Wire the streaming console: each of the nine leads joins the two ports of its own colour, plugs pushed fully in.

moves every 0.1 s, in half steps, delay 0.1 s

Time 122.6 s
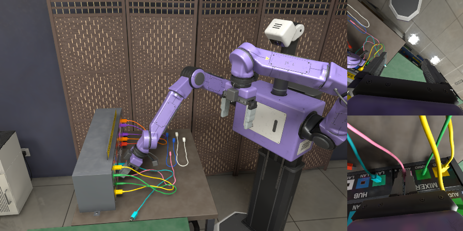C527 R443693478441580490516500401009e520594526 L554606447500600500560500420094e632568424

R476508497499498496500
hold
hold
hold
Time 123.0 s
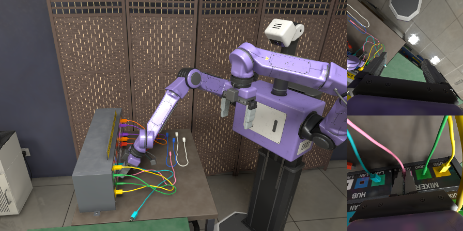C527 R442693478445583491516500401008e517596530 L554605447499600500560500420094e632568424

R489502497497498505500
R495498497499498509500e515486489
R499496498
R502496499500500506510
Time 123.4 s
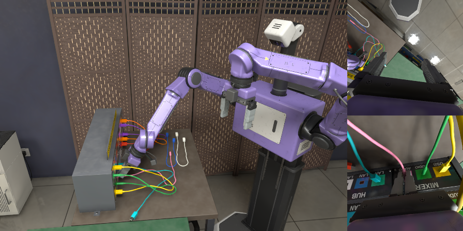C527 R442693478444582491516500401008e518595529 L553606446500600500560500420094e632568424

hold
R502498499499498503500
hold
hold
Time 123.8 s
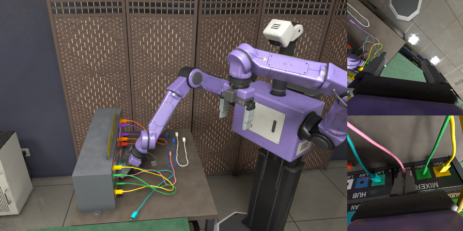C527 R442693478442581491516500401008e519594528 L553606446500600500560500420094e632568424

hold
R503496501
R518478505
R533460513500498500511
